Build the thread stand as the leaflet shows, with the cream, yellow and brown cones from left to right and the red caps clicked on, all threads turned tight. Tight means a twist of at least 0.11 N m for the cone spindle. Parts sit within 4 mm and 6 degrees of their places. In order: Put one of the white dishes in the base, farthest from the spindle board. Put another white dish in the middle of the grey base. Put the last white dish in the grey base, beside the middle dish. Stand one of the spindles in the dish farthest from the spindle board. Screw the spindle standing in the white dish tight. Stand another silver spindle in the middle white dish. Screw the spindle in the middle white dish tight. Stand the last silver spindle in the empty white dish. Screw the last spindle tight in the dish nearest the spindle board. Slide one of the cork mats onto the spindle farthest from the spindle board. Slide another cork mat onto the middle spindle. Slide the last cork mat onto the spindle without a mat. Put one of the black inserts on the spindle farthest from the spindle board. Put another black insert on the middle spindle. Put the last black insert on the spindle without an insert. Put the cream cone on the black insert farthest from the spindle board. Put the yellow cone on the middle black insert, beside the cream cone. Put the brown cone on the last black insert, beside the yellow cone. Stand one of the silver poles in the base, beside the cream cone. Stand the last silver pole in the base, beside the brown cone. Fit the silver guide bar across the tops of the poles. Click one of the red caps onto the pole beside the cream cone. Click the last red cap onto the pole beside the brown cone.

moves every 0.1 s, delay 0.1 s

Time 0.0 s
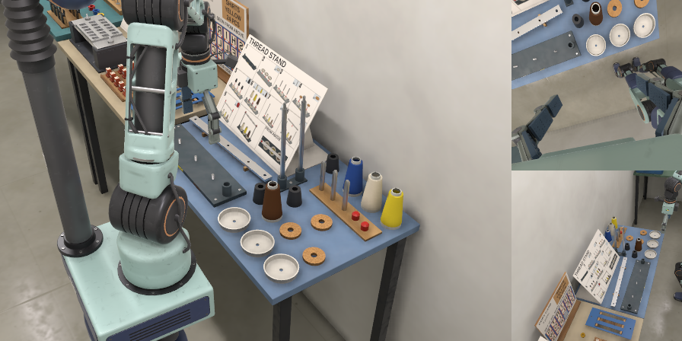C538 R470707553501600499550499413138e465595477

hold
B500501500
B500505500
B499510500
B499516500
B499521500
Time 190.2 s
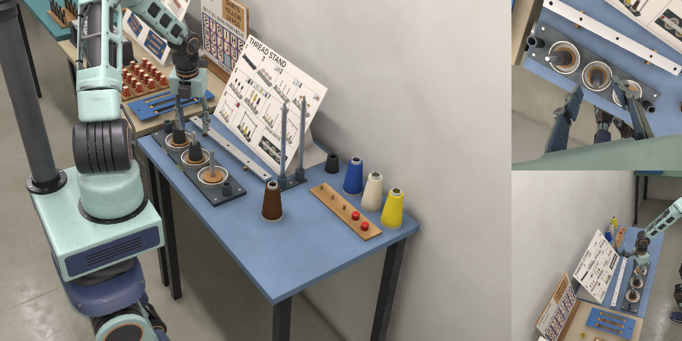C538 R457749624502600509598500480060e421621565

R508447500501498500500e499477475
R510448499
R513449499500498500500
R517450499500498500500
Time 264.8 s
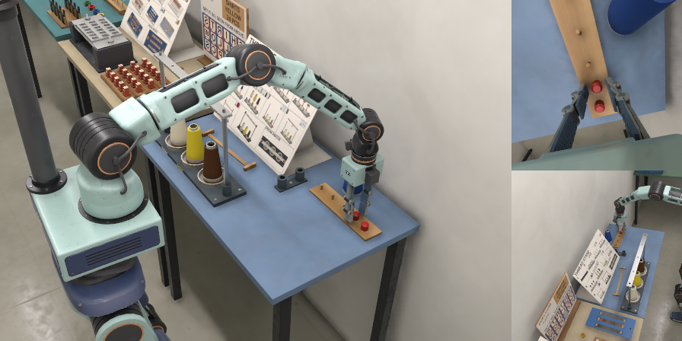C538 R571780562500600499584500555037e500662548

hold
hold
hold
hold
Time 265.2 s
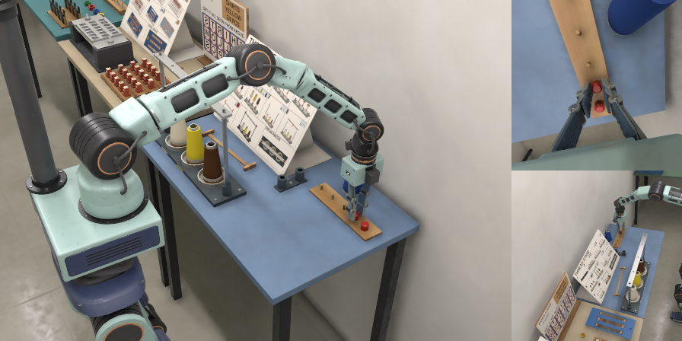C538 R571780562500600499584501555020e500662548

hold
R499494500
R496487503
R486480510
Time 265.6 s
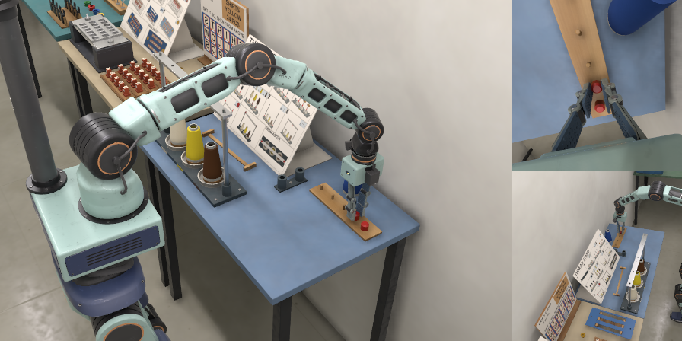C538 R571780562500600499584501555020e499661548

R475477518
R467475524499500500500
R463475527
R461475530e468473518
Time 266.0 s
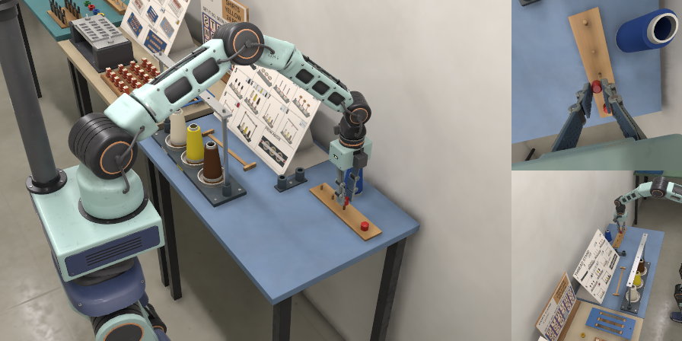C538 R562770568501600500584500555020e492649553

R460476530e467476517
R460477531e467477514
R460477531e468478511
R461477530e468480509
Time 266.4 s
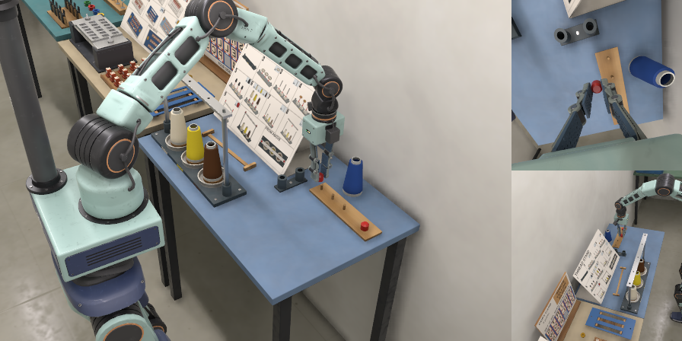C538 R544760581501600499584500555020e477637559

R461477531e468482508
R462478531e470485507
R462477532e470486506
R462477532e470487505
